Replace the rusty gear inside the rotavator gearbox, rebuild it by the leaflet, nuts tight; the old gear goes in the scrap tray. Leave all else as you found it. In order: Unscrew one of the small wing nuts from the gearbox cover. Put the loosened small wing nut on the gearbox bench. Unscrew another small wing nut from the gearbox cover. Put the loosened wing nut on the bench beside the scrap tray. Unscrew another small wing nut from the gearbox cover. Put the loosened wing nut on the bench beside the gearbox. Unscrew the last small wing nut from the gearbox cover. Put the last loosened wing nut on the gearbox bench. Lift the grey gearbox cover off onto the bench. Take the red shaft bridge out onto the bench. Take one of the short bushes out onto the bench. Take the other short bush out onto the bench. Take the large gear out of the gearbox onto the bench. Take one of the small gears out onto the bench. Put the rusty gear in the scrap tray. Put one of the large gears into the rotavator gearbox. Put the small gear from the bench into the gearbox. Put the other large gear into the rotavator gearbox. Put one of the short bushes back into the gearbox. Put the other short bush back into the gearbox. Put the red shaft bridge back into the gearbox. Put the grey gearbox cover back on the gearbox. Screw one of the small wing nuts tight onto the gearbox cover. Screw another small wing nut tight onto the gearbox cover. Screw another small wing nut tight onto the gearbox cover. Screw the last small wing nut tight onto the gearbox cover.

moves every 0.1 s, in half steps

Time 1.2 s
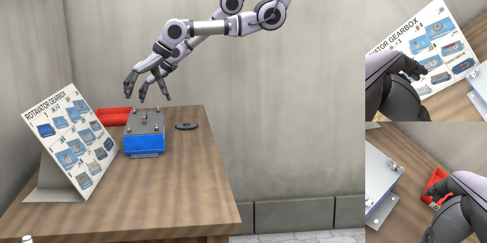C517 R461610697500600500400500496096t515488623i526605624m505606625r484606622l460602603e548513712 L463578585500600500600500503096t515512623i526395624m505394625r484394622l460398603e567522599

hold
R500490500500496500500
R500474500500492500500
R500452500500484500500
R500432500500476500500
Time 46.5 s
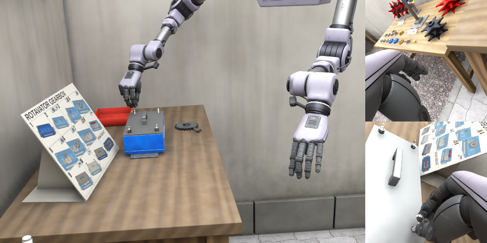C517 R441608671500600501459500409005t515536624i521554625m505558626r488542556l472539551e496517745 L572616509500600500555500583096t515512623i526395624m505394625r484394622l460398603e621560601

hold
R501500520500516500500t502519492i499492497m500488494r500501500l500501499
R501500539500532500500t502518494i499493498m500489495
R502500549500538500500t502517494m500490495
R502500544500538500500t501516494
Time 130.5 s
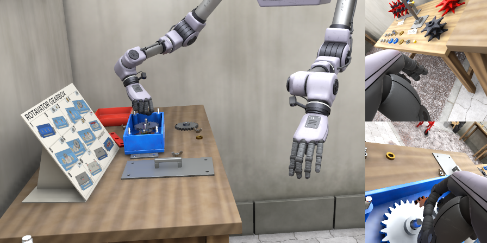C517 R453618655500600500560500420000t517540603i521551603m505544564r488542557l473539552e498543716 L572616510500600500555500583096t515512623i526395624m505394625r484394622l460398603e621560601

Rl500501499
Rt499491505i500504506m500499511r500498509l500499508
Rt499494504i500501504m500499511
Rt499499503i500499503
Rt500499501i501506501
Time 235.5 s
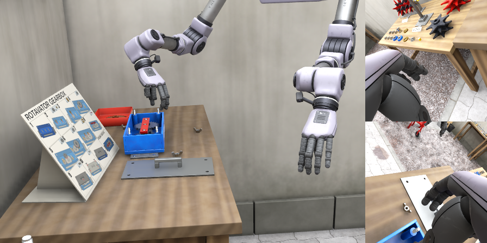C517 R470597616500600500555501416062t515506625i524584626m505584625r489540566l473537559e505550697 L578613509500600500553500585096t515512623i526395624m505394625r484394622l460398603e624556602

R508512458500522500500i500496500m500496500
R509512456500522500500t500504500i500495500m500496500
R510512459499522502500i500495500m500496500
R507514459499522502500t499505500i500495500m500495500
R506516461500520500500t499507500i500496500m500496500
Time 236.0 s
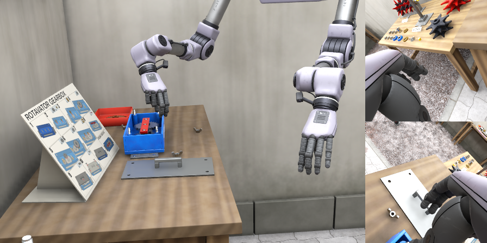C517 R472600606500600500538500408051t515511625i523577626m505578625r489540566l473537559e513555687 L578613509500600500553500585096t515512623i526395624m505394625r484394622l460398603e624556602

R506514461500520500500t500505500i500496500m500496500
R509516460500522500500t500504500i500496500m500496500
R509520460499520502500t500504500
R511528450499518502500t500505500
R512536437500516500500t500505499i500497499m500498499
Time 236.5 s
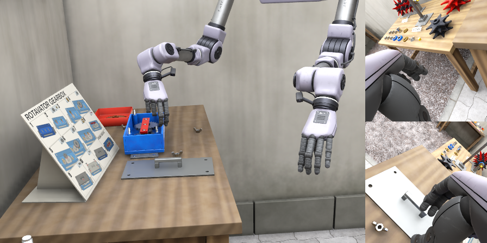C517 R475606593500600500519500402038t515519625i523572626m505572625r489540566l473537559e521557677 L577613509500600500553500585096t515512623i526395624m505394625r484394622l460398603e624556602

R515554422500518500500t501513497i500494498m500494498r500500498l500501498
R517566415499520502500t500501500i500501500m500501500r500500501l500501500
R516568420499518502500m500502501r500500501l500500501
R513560432499516502500
R508544451501512503500
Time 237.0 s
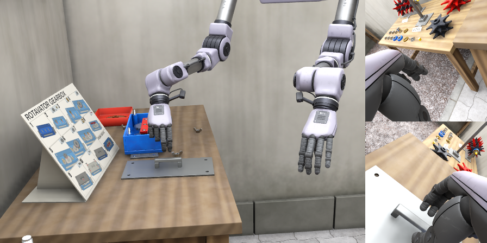C517 R478622573501600500504500400035t515522624i523572625m505572625r489540566l473537560e527554656 L578613509500600500553500585096t515512623i526395624m505394625r484394622l460398603e624556602

R507526471501508503500
R503512488499504502500
hold
hold
hold
R498516499t500503500i500497500m500497500
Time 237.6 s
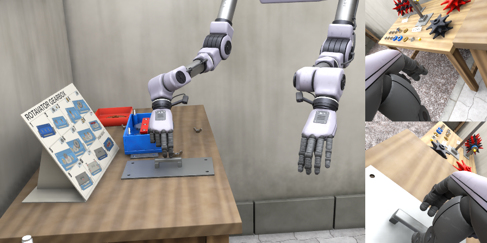C517 R479624570500600500501500400036t515522625i523573625m505572625r489540566l473537560e528552651 L578613509500600500553500585096t515512623i526395624m505394625r484394622l460398603e624556602

R498532499t501509498i500496499m500497499r500500499l500500499
R498532499t500502500i500499500m500499500r500500499
R497524501t500503500i500497500m500497500r500500499
R499514502t500501501i500497501m500496501r500500501
Rt500503500i500496500m500495500r500500501l500500501
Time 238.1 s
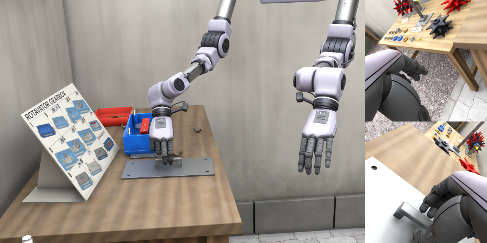C517 R479631570500600500501500400027t515526624i522569625m505568625r489540565l473537559e525550648 L578613509500600500553500585096t515512623i526395624m505394625r484394622l460398603e624556602

Rt500504500i500495500m500495500
Rt500504500i499494500m500495500
Rt500504500m500495500
Rt500504500i499494500m500495500
Rt500504500i500499500m500500499
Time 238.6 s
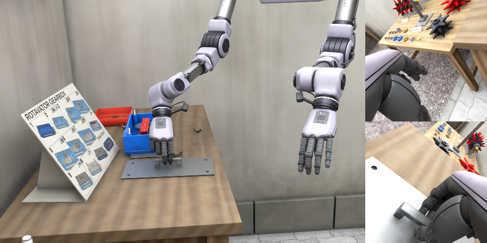C517 R479631570500600500501500400014t515532624i522562626m505561626r489540566l473537560e525550649 L578613508500600500553500585096t515512623i526395624m505394625r484394622l460398603e624556602

R500502500t500501500i500497499m500498499
Rt501515495i499491497m500491496r500500498l500500498
Rt503528488i499484494m500484493r500500497
Rt504536482i498480492m500482491l500500497
Rr500500497
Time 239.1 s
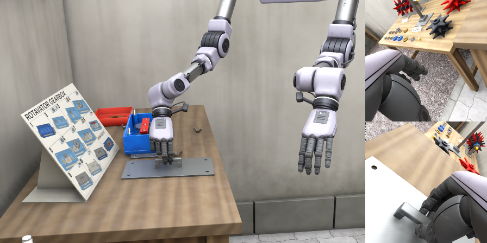C517 R479631570500600500501500400010t515535624i522560625m505559625r489540564l473537558e525549648 L578613509500600500553500585096t515512623i526395624m505394625r484394622l460398603e624556602

Rm500482491r500500497l500500498
R500496500l500500498
R500486500r500500497l500500498
R500472500500502500500
R497452498500506500500t505534483i498480492r500501497l500501498
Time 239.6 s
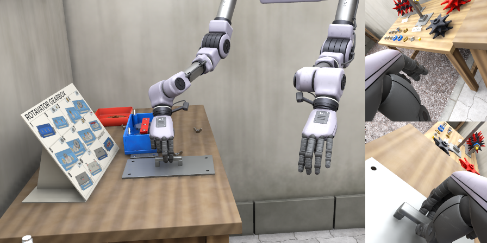C517 R479629571500600500501500400010t515535624i522560626m505560625r489540559l473537555e526551650 L578613509500600500553500585096t515512623i526395624m505394625r484394622l460398603e624556602

R496436495500514500500
R498416496500520500500
R498406499500524500500i498480491r500501498l500501498
R496408507500526500500
R494416513500526500500
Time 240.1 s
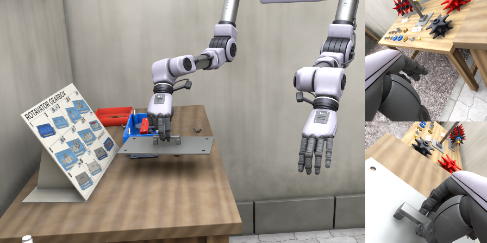C517 R479609571500600500482500402010t515535624i522560626m505560625r488542556l473539552e533555655 L578613509500600500553500585096t515512623i526395624m505394625r484394622l460398603e624556602

R490434522500524500500
R487454527499522502500t506534482r500501500l500501499
R487468532499522502500
R488476533500524500500
R486480536500528500500
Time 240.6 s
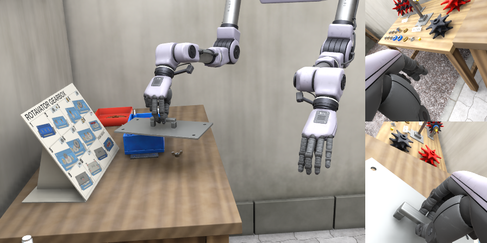C517 R476598578500600499461499408009t515535624i522559626m505559625r488543556l472540551e537558662 L578613509500600500553500585096t515512623i526395624m505394625r484394622l460398603e624556602

R483484541500528500500
R481488547500528500500
R480492549500526500500
R480494554500528500500
R479496555502528501500
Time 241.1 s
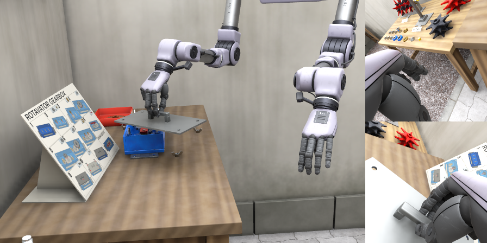C517 R471596591500600499439499421009t515535624i522559626m505559625r488543556l472540551e538561671 L578613509500600500553500585096t515512623i526395624m505394625r484394622l460398603e624556602

R480496556501526503500
R480496556499528502500
R480496556500528500500
R479496555500528500500
R477494557502528501500
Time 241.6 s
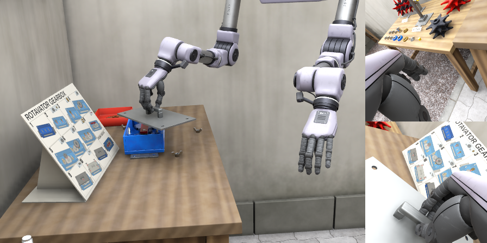C517 R466596607499600499420498440009t515535624i522559626m505559625r488543556l472540551e538563683 L578613509500600500553500585096t515512623i526395624m505394625r484394622l460398603e624556602

R479496555502526501500
R479494555500526500500
R479496555500528500500
R480496554500528500500
R481496552500528500500
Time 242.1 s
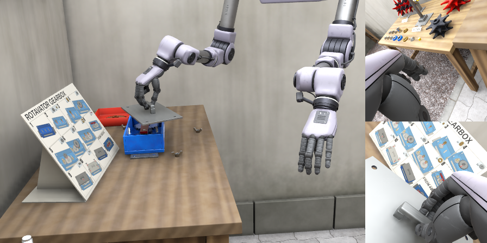C517 R461596621499600499408499461009t515535624i522559626m505559625r488543556l472540551e535562694 L578613509500600500553500585096t515512623i526395624m505394625r484394622l460398603e624556602

R482496550502528501500
R482496546501528503500
R486496541500528500500
R486496536500526500500
R485498538502520501500
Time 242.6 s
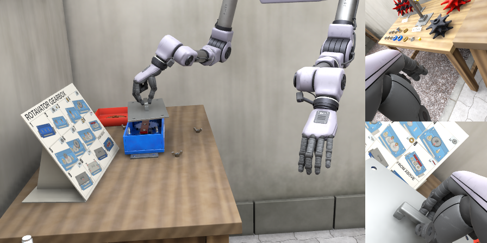C517 R457596634498600499401498486009t515535624i522559626m505559625r488543556l472540551e532561701 L578613509500600500553500585096t515512623i526395624m505394625r484394622l460398603e624556602

R485502538502514501500
R489512528500508500500
R494520517500506500500
R497522508
R497518501
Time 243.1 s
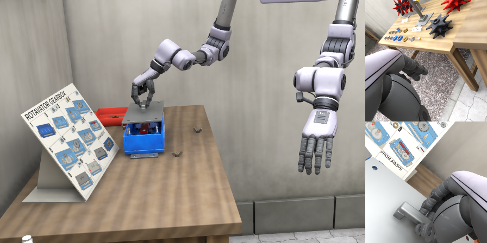C517 R455601640498600500400498494009t515535624i522560626m505559625r488543556l472540551e531560706 L578613509500600500553500585096t515512623i526395624m505394625r484394622l460398603e624556602

R498510499
R498500499
hold
hold
hold
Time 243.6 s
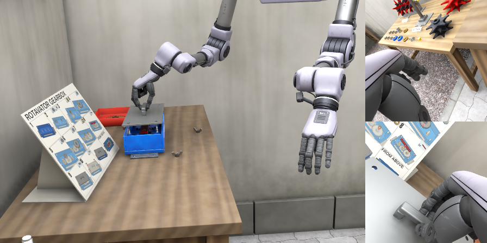C517 R455603640498600500400498494009t515535624i522559626m505559625r488543556l472540551e532560706 L578613509500600500553500585096t515512623i526395624m505394625r484394622l460398603e624556602

hold
R497494498
hold
hold
R499494502
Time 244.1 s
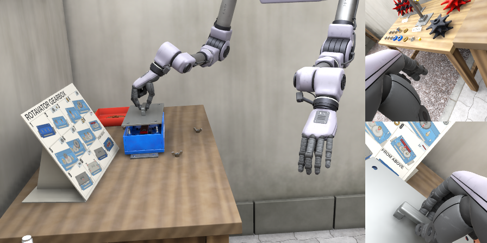C517 R454603640498600500400498494009t515535624i522560626m505559625r488543556l472540551e531560705 L578613509500600500553500585096t515512623i526395624m505394625r484394622l460398603e624556602

hold
hold
R498500499502498501500
R497506498502496504500
R498508499
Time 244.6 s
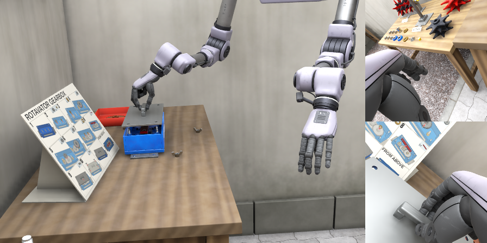C517 R454604640497600501400497493009t515535624i522559626m505559625r488543556l472540551e532560705 L578613509500600500553500585096t515512623i526395624m505394625r484394622l460398603e624556602

R498510499
R498512499
R498510499
R500504500
hold
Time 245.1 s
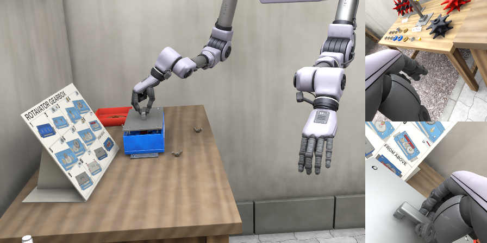C517 R454608640496600501400496493009t515535624i522560626m505559625r488543556l472540551e533560705 L578613509500600500553500585096t515512623i526395624m505394625r484394622l460398603e624556602

hold
hold
R497504501
R497512501
R498516499
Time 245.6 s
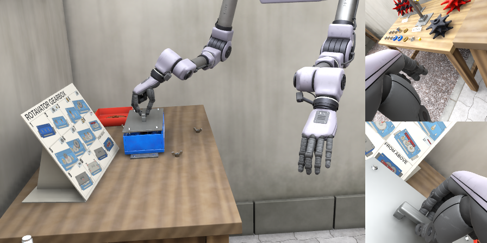C517 R454609640496600501400496493009t515535624i522559626m505559625r488543556l472540551e533560705 L578613509500600500553500585096t515512623i526395624m505394625r484394622l460398603e624556602

R498514499
hold
R500498500
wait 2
R500500500t504527489i499484494m500487494
Rt501509497i500495498m500495498
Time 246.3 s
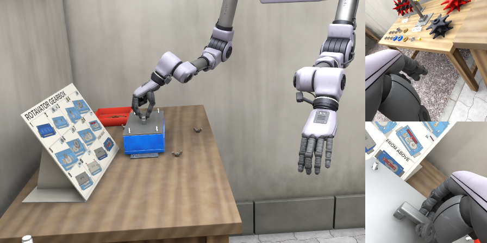C517 R454612640496600501400496493010t515534624i522559626m505559625r488543556l472540551e534561704 L578613509500600500553500585096t515512623i526395624m505394625r484394622l460398603e624556602

Rt500499500i500501500m500501500
hold
R500500500i500501500m500501500
Rt500500499m500501500
Rt500498500i500503500m500503500
Rt500494500i501506500m500506500r500499503l500499502
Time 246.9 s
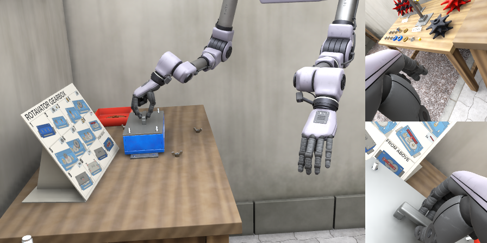C517 R454612640496600501400496493017t515531624i522563626m505563626r488543556l472540551e534561704 L578613509500600500553500585096t515512623i526395624m505394625r484394622l460398603e624556602

Rt500491501i501508500m500509500r500498506l500499504
Rt500491501i501508500m500508500r500497507l500499505
Rt500495500r500499505l500499505
Rr500500504l500499504
Rr500500503l500499503
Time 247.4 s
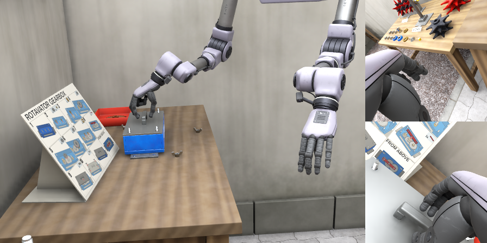C517 R454612640496600501400496493035t515522624i523572626m505572626r489540564l473538557e534561704 L578613509500600500553500585096t515512623i526395624m505394625r484394622l460398603e624556602

Rl500499502
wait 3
R500498500
R500496500t500499500m500501499
R500480500500498500500
R502464497500492500500m500501500
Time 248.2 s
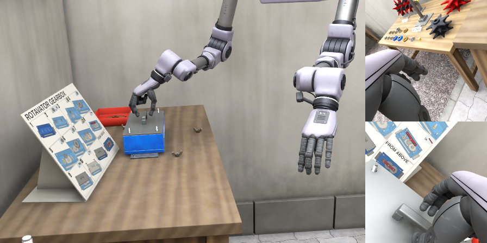C517 R454609640496600501400496491036t515521624i523572626m505572625r489540566l473537559e534560704 L578613509500600500553500585096t515512623i526395624m505394625r484394622l460398603e624556602

R513464480500480500500
R527476462501466498500
R536488452501442498500
R538494448501418498500
R543498445501408498500
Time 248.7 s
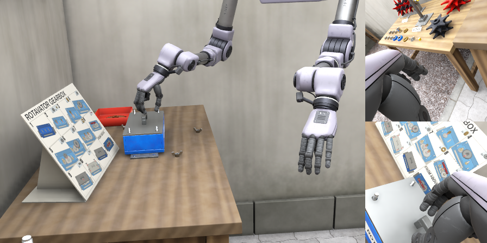C517 R462604629497600501417498444036t515521624i523572626m505573625r489540566l473537559e534560706 L578613509500600500553500585096t515512623i526395624m505394625r484394622l460398603e624556602

R547500438499408497500
R549506432499406497500
R547512435500408496500
R545520438500414496500
R544528440499426497500
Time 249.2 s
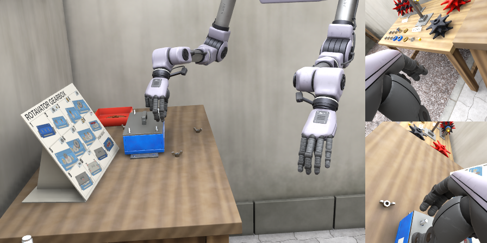C517 R474607612498600500483500401036t515521624i523572626m505573625r489540566l473537559e529560700 L577613509500600500553500585096t515512623i526395624m505394625r484394622l460398603e624556602

R545552438499440497500
R546574437499450497500
R540580445501460498500
R533576457500466500500
R524556470500476500500
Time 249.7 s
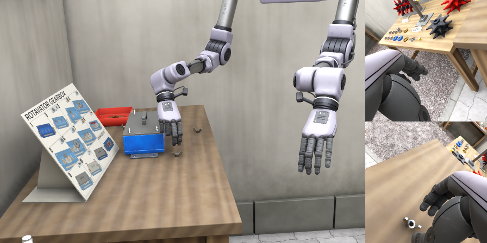C517 R485626598500600500524500403036t515521624i523572626m505573625r489540566l473537559e530561680 L578613509500600500553500585096t515512623i526395624m505394625r484394622l460398603e624556602

R515536481500484500500
R505516492
hold
hold
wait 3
R501502503
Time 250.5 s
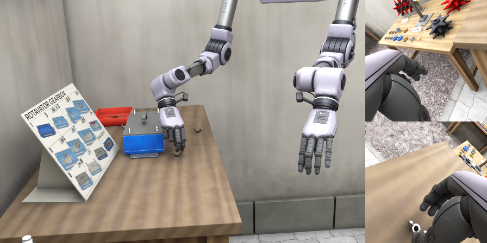C517 R486629596500600500528500404036t515521624i523572626m505573625r489540566l473537559e530560675 L578613509500600500553500585096t515512623i526395624m505394625r484394622l460398603e624556602

hold
hold
hold
R498514499500504500500t500501500i500497500m500498500
R498530499500506500500t500505500i500495500m500495500
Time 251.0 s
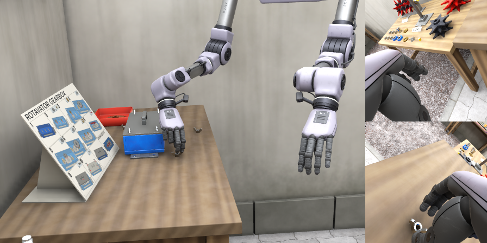C517 R486632597500600500527500404034t515522624i523571626m505572625r489540566l473537559e530560675 L577613509500600500553500585096t515512623i526395624m505394625r484394622l460398603e624556602

R498532499i500495500m500495500
R500526500500502500500t500504500i500495500m500495500
R500516500t500503500i499493500m500495500
Rt500503500i499493500m500495500
R500500500t500504500i499493499m500495500
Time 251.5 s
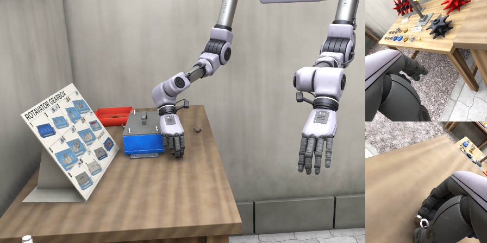C517 R486636596500600500525500403019t515528624i522561626m505564625r489540566l473537559e529560673 L578613509500600500553500585096t515512623i526395624m505394625r484394622l460398603e624556602

Rt500504500i499493499m500495500
Rt500504500i499494500m500495500
Rt500504500m500495500
Rt500504500i500495500m500495500
Rt500499500i500498500m500494500
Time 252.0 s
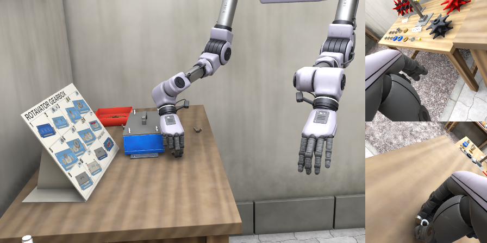C517 R486636596500600500525500403009t515532625i521554626m505557626r489540566l473537559e529560673 L578613509500600500553500585096t515512623i526395624m505394625r484394622l460398603e624556602

Rt500504499i500497499m500498499
Rt501510497i500495498m500497498r500500498l500500499
Rt501517495i500494497m500496497r500500497l500500497
R500498500i500494497m500494496
R500486500i499493497m500493496r500500497
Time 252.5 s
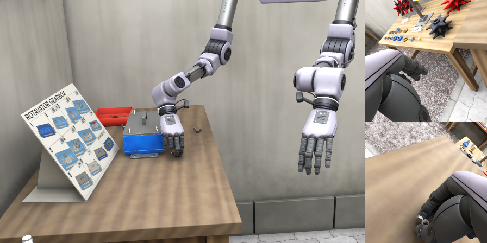C517 R486636596500600500525500403006t515534624i521553625m505557625r489540563l473537557e530560673 L578613509500600500553500585096t515512623i526395624m505394625r484394622l460398603e624556602

R497472501500498500500m500492496r500500497l500500498
R490450508500486500500l500500498
R481430514500472500500r500500497l500500498
R473412520500458500500l500501498
R468406524500448500500
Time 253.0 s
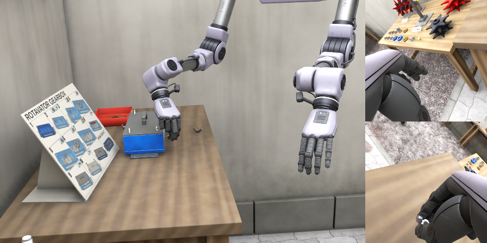C517 R483622599499600500542500409006t515534624i521552625m505557625r489540559l473538554e524559677 L578613509500600500553500585096t515512623i526395624m505394625r484394622l460398603e624556602

R463418528501436498500r500501498l500501498
R459440531501430498500
R455468533501436498500
R456488536501446498500r500501499l500501499
R463498528501464498500
